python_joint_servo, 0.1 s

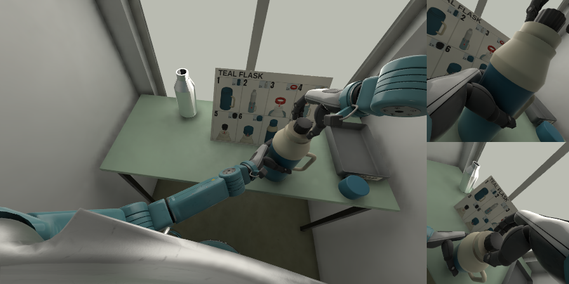R joints 122 43 -124 120 63 -46 65, 487 -141 284, -1 0 -100, 91 42 -1, 53, tips 15 12 124, 24 81 126, 6 81 126. L joints 19 -1 -49 76 -35 -13 124, 479 -147 111, 22 -93 -30, -97 -23 -1, 96, tips 15 0 126, 21 -116 116, 5 -114 123. Torso joints 318. Camera 133 18 642, 55 14 -83, 25 -97 0
right.servo_j([2.128, 0.753, -2.166, 2.089, 1.100, -0.797, 1.137])
right.gripper.move(0.053)
right.move_thumb(0.015, 0.012, 0.124)
right.move_index(0.024, 0.081, 0.126)
right.move_middle(0.006, 0.081, 0.126)
left.servo_j([0.332, -0.017, -0.852, 1.332, -0.616, -0.225, 2.170])
left.gripper.move(0.096)
left.move_thumb(0.015, 0.000, 0.126)
left.move_index(0.021, -0.116, 0.116)
left.move_middle(0.005, -0.114, 0.123)
torso.move(0.318)

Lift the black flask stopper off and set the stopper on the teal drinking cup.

right.servo_j([2.070, 0.660, -2.073, 2.123, 1.004, -1.151, 1.641])
right.gripper.move(0.054)
right.move_thumb(0.015, 0.013, 0.124)
right.move_middle(0.006, 0.082, 0.125)
left.servo_j([0.334, -0.015, -0.855, 1.330, -0.613, -0.228, 2.170])
left.gripper.move(0.085)
left.move_thumb(0.015, -0.048, 0.122)
left.move_index(0.021, -0.102, 0.121)
left.move_middle(0.004, -0.081, 0.125)
